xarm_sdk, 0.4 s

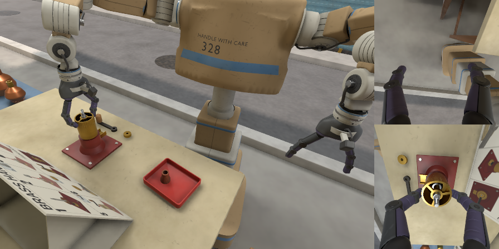R 421 -392 938, 0 0 -100, 98 -18 0, 51, tips 0 -34 145, 0 34 146. L 338 329 956, 0 0 -100, 0 -100 0, 126, tips 0 75 146, 0 -74 147. Base. Camera 842 93 1368, -76 -23 -61, -33 94 6
right.set_servo_cartesian([420.8, -392.1, 938.2, -179.9, -0.3, 79.8])
right.set_gripper_position(346)
right.move_thumb(0.0, -34.0, 145.5)
right.move_index(0.0, 33.9, 146.3)
left.set_servo_cartesian([337.8, 329.0, 955.6, -180.0, 0.1, 0.0])
left.set_gripper_position(850)
left.move_thumb(0.0, 74.5, 146.0)
left.move_index(0.0, -74.0, 146.6)
base.move(0.0, 0.0, 0.0)

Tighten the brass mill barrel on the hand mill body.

right.set_servo_cartesian([420.8, -391.9, 938.7, -179.9, -0.3, 77.4])
right.set_gripper_position(322)
right.move_thumb(0.0, -35.3, 145.1)
right.move_index(0.0, 34.5, 146.3)
left.set_servo_cartesian([337.9, 329.3, 955.4, -180.0, 0.1, 0.0])
base.move(0.0, 0.1, 0.0)
